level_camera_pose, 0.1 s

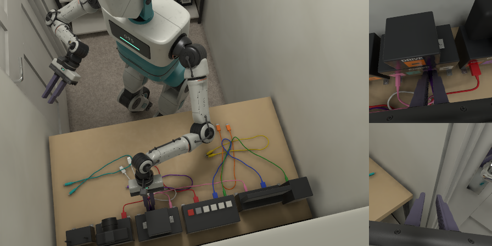R -523 1306 628, -57 50 -65, -76 0 65, 28. L -64 1383 171, 11 84 -52, -98 -1 -21, 11. Base. Camera 2255, 5 93 37, 100 -5 0
R369826407443550435424500565028 L484846293511584448402499479011 B500500500

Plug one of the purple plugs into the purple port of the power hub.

L484846293511585448402499479021
